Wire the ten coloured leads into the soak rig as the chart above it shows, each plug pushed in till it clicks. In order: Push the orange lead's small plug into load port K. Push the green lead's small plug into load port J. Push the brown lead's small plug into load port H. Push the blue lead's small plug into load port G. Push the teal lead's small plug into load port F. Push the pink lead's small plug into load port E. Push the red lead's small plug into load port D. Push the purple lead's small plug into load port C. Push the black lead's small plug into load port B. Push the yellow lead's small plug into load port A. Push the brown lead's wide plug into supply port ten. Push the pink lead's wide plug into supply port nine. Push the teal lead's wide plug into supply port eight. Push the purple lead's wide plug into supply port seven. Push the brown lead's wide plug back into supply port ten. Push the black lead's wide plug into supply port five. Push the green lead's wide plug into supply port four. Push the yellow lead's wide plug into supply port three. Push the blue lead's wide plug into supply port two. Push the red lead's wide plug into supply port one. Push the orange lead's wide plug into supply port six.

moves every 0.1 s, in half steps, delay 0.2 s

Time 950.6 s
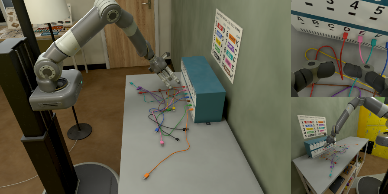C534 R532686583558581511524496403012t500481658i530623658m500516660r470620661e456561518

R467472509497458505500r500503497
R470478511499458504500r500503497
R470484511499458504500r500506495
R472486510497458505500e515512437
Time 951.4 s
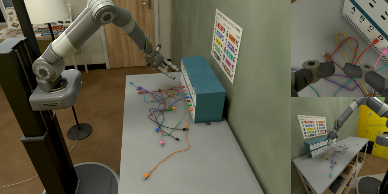C534 R517676589536586537578495437012t500481658i530623658m500516660r470623658e454555497

R473500510497458503500
R473502510497458503500
R472506512497460503500
R472510512497460503500
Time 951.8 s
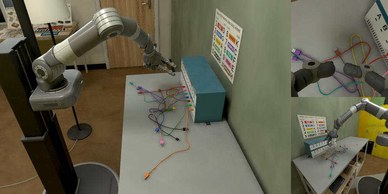C534 R511676591521588544594495465012t500481658i530623658m500516660r470625657e461566483

R474514512496458501500
R472518514496458501500
R470520515496460501500
R470524515496460501500
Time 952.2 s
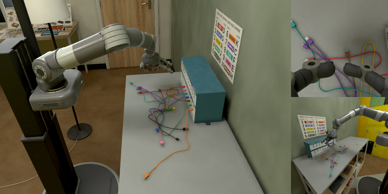C534 R504679594505589545600495497012t500481658i530623658m500516660r470625657e467580477

R470530513496460499500
R470536515496458499500
R470540515496458499500
R468548515496460499500
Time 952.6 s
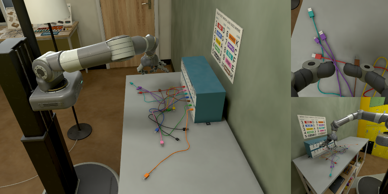C534 R497684597492590542596495528012t500481658i530623658m500516660r470625657e472592478

R468556515495460497500
R470562515495460497500
R470570515495460497500
R476572511497464497500
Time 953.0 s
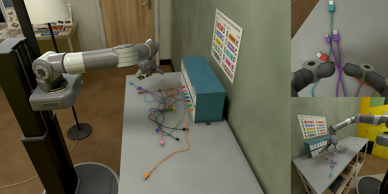C534 R490696600481592534582496558012t500481658i530623658m500516660r470625657e475604484

R483568508498470498500
R489558504498478498500
R495548503500486498500
R498528498
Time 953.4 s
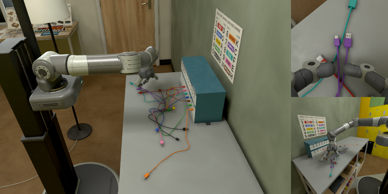C534 R485711602474593526564496577012t500481658i530623658m500516660r470625657e477616493

R500510498500498498500
hold
hold
hold
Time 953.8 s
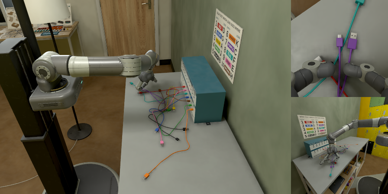C534 R485717602473593524560496580012t500481658i530623658m500516660r470625657e477621495

hold
R500498500
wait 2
R496478499
R491458496500500502500
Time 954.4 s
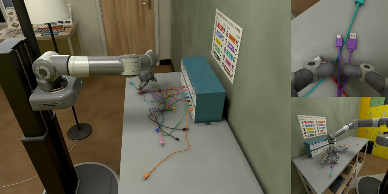C534 R485717602474593524560496580012t500481658i530623658m500516660r470625657e477620495

R477448489499500504500
R461448482495500505500
R441458474493500508500
R425474467492500512500
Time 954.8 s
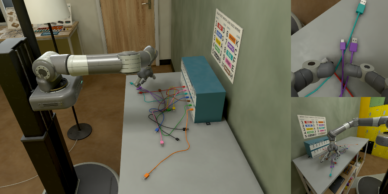C534 R481708601472593524560497580012t500481658i530623658m500516660r470625657e477615493

R420490462491500514500
R423504464491500514500
R432520470492500510500
R443530473494500510500
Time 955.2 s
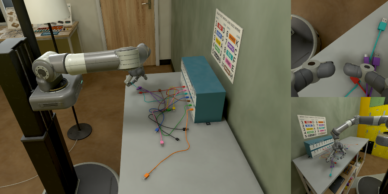C534 R465703593465592519560507580012t500481658i530623658m500517660r470625657e476608488

R461538482495500507500
R477542489497498505500
R487536495
R494528499
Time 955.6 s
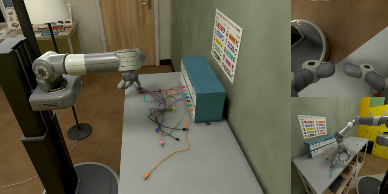C534 R454710588460591515560513579012t500481658i530623658m500517660r470625657e476610486

R500520498500494500500
R498512498500488500500
R486506501500490500500
R474504502
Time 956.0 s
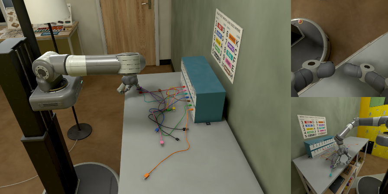C534 R453715587459590513557513581012t500481658i530623658m500517660r470626655e477614487

R469502499r500496503
R469500497r500495504
R469500499r500495504
R473500500498500502500r500496504
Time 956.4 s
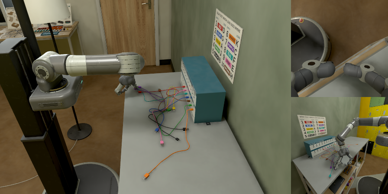C534 R447716587460591513555513583012t500481658i530623658m500517660r470627655e477614488

R484488499498506502500r500496504
R498472502498512502500r500496504
R514458507500506498500r500500501
R530454514501496496500r500502498
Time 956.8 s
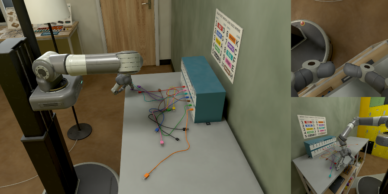C534 R443714587460590514557513581012t500481658i530623658m500516660r470623659e477612488

R549460526500488492500r500502498
R565470537501482487500r500502498
R577482543503478485500
R583494543505478485500
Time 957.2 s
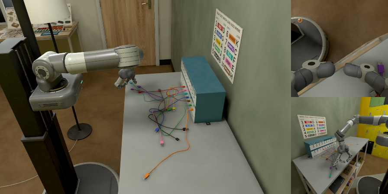C534 R451705592464592513554510584012t500481658i530623658m500516660r470621661e476606489

R576512541505482485500r500504496
R567526537505484485500
R551538528504488489500
R534546517502492491500r500504496
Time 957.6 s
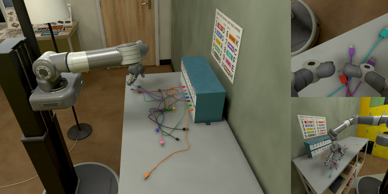C534 R469705601472595511541502591012t500481658i530623658m500517660r470622659e477608499

R518548508r500503497
R507540503502498498500
R502522500
R500506500502500498500
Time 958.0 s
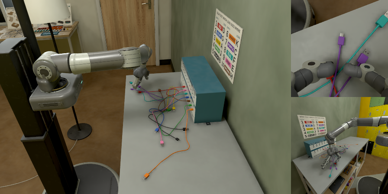C534 R476715605475596510536499593012t500481658i530623658m500517660r470622660e477615505

hold
Rr500503497
R498502500t500503500i500501499m500498500r500504497
R491508504500506500500t500503499m500496499r500503497
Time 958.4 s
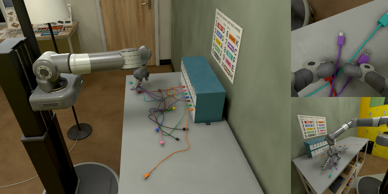C534 R476716605476597511535498594012t500481658i530623658m500517660r470621660e477617505

R481512508500512500500t500503500m500498500r500504497
R475514509500512500500t500503498i500501499m500495498r500499500e500508502
R477516509500512500500t500499500i500502498m500500501r500501499
R485518507t500500501i500503497r500501499
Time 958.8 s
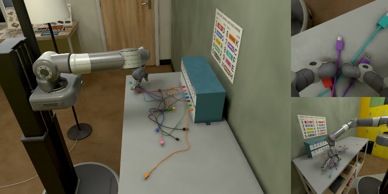C534 R473718606477597512541498591007t500483658i530622659m500514659r470625657e477617506

R493518504t500500501m500502501
R495516503i500504496
R496510501
R498506500
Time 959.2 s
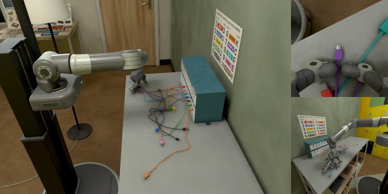C534 R470722607478597513545498590007t500484658i530622660m500514660r470623659e477619507

Ri500504496
Rr500502498
R500504498t500504500i500503497m500497501r500501498
Rt500505500m500496501r500501499
Rm500496500
Rt500504500m500495500
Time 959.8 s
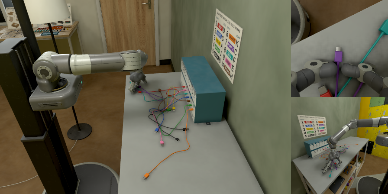C534 R470723608478597514545497589005t500485658i530622660m500513660r470623658e477620507

Rt500504500m500495500
R500496500t500504500m500495500
R500490500t500503498i500503497m500494496r500501499
R500482500t500509494i500499500m500484490r500498502
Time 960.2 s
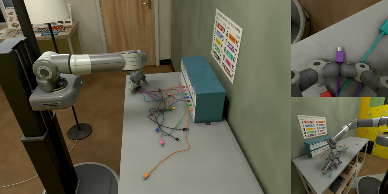C534 R470723608478597514545497589000t500489658i530621660m500509661r470624658e477620507

R500476498t500512492i500496504m500480487r500494505
R500482498t500509495i500493506m500485491r500490508
Rt500508495i500493505m500486492r500491507
Ri500493505r500492506
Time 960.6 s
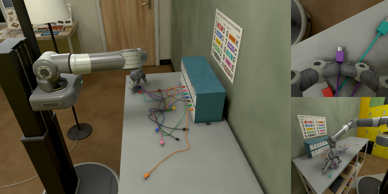C534 R470720607478597513545498590000t500489659i530617664m500509662r470621661e477617506

Ri500494504r500493505
R500496500500502500500i500495503
R502476500500510502500
R506452499503518503500i500496502
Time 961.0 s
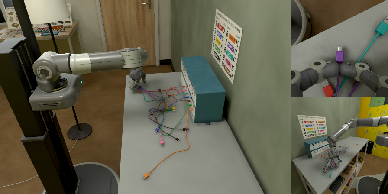C534 R470719607478597513545498590000t500489659i530609669m500509662r470610669e477617506

R511436496503526503500i500495503
R515432493503532503500
R523436493505536505500t500509494i500496502m500485490
R525440493505536505500t500510493i500498501m500483489
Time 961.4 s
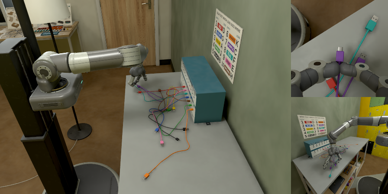C534 R471710607478596517556498583000t500489659i530604672m500509662r470607671e477610502

R528446490505536505500t500512492m500480487
R528450490505536505500t500513491i500498501m500478485
R531456491507536505500t500514490m500476483
R531458491507536503500t500516489m500474481
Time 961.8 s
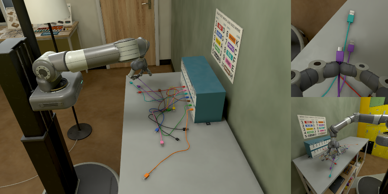C534 R477696606481595527577497564000t500489659i530600674m500509662r470607671e476600494

R530462489507536503500
R527466492507536503500i500499500
R529472492506536501500
R528476490506536501500i500498500
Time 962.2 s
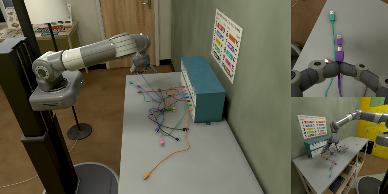C534 R484687604488593536592497539000t500489659i530599675m500509662r470607671e473592487

R527478490506536501500i500497501
R527482492506536501500e483462489
R527486492506536499500e484464493
R525488493508536498500e480456502
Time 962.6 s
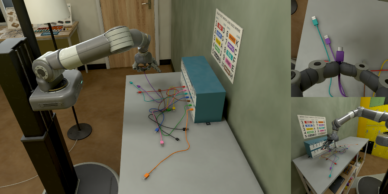C534 R490681602498591542599496512000t500489659i530596676m500509662r470607671e470583483

R525492493508536498500e476448511
R525494493505536497500e476448522
R525496493505536497500e474444530
R525498493505536497500e470442539
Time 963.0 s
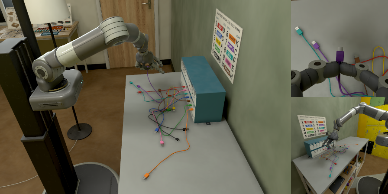C534 R496678600511588546599496483000t500489659i530595676m500509662r470607671e465573483

R523500493505536497500e468444550
R525500495505538495500e467450556
R527502494505538495500e471460555
R527506492505536495500e480474547
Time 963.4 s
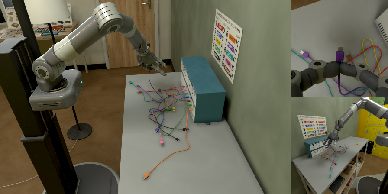C534 R502678599526586544590495456000t500489659i530595676m500509662r470607671e459561492

R527506492505536495500e492490537
R527508494503538495500e502504530
R529514494503538493500
R531518493503538493500
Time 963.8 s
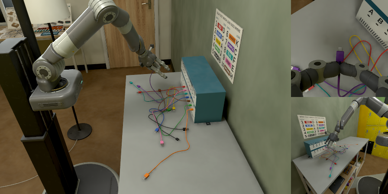C534 R509679597540583538574495433000t500489659i530595676m500509662r470607671e455556502

R532520495503538493500
R531524493503538493500
R534526495503536493500
R535530492501536494500
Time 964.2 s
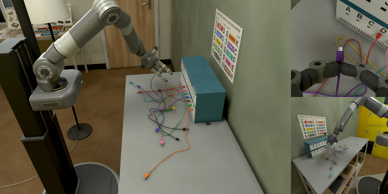C534 R516683596553580526551494414000t500489659i530595676m500509662r470607671e457560508

R538532494500538492500e516542548
R540536495500538492500e517550552
R549542498499536494500e518558555
R557544500499534494500e518564555
